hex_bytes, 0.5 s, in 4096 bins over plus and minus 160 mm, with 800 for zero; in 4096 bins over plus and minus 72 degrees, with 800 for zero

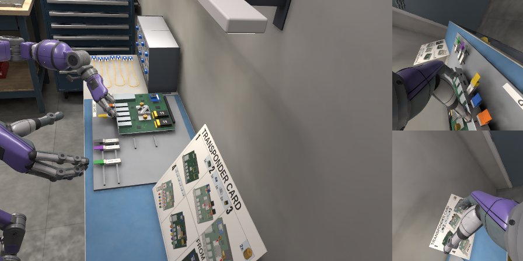R -195 401 454, 72 27 65, 57 30 -76, 96, tips 15 -12 123, 21 106 124, 4 106 125, -13 107 122. L -257 739 1051, 59 79 18, -30 1 95, 96, tips 15 11 123, 23 -101 126, 7 -105 125, -10 -40 66. Base. Camera 815, 7 61 79, 99 -11 0

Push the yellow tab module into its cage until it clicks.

80080080080080080000080080080080080080080080080080080080083D7F97AE6799545001C97F47CE7FD8087F47FF801831802800800800800800800
